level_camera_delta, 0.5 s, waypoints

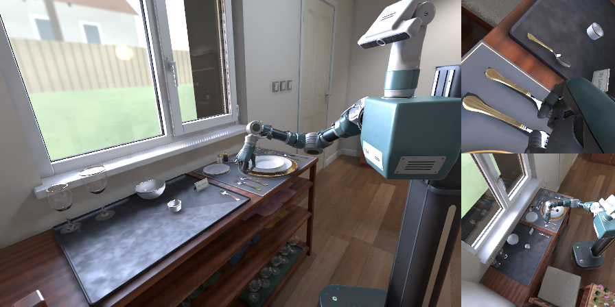R 68 432 1013, 12 99 13, -68 17 -71, 8, tips 18 31 107, 18 64 108, 6 43 74, -10 41 65, -21 39 59. Base. Camera 1245, -2 31 95, 100 7 0

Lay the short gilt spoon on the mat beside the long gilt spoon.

R388495355486506514504t500497500i500502500m500500500r500499501l500500501 B500500500
